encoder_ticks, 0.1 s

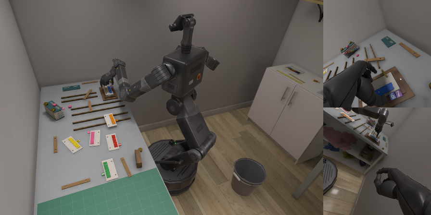R joints -11 57 27 118 88 -85 -35, 329 -381 966, -1 0 -100, 65 76 0, 0, tips 33 78 94, 29 110 121, 6 40 64, -10 38 58, -22 38 54. L joints 44 10 -36 81 -6 -102 89, 584 175 893, 16 -10 -98, -48 -88 1, 49, tips 15 -3 124, 15 -90 125, 6 -44 74, -10 -41 65, -22 -40 59. Torso joints 335. Base. Camera -623 1118 1811, 45 -66 -61, -80 -60 6
1919,2699,2358,3386,3045,1085,1650,0,33,78,94,29,110,121,6,40,64,-10,38,58,-22,38,54,2549,2165,1638,2969,1985,885,3062,49,15,-3,124,15,-90,125,6,-44,74,-10,-41,65,-22,-40,59,335,0,0,2048

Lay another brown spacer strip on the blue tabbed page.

1918,2699,2358,3386,3045,1085,1650,0,33,78,95,29,110,122,6,40,64,-10,38,58,-22,38,55,2577,2166,1651,3000,1993,835,3034,47,15,-5,123,15,-87,121,6,-44,74,-10,-41,65,-21,-39,60,335,0,0,2048
